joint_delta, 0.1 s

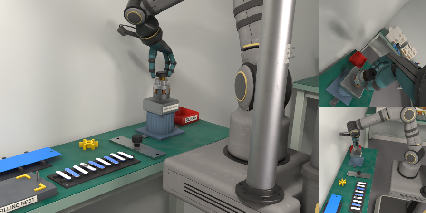R joints 30 20 40 101 -51 77 116, 472 -79 985, 0 0 -100, 2 -100 0, 41, tips 13 13 104, 18 66 105, 3 66 105. Torso joints 519. Base. Camera -483 821 1264, 70 -66 -28, -68 -73 3

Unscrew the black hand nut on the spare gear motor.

R500500500501500500500494t500504500i500496500m500496500
